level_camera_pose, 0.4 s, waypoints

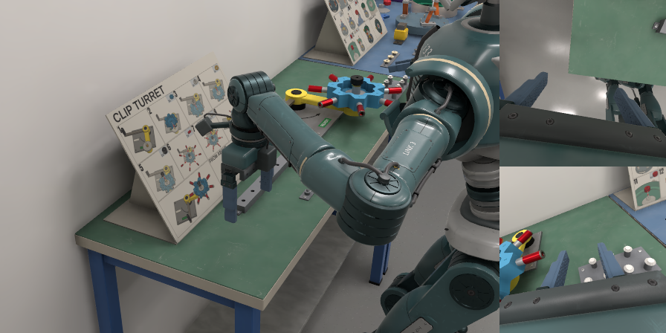R 452 693 1824, -79 36 49, 55 7 83, 49. L 4 618 957, -1 100 1, 53 0 85, 110. Base. Camera 798, 0 50 87, 100 -1 0
R613673706421536549555507583049 L501654489499600501553500585110 B500500500

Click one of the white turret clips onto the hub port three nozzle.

R621680701416531544546498589049
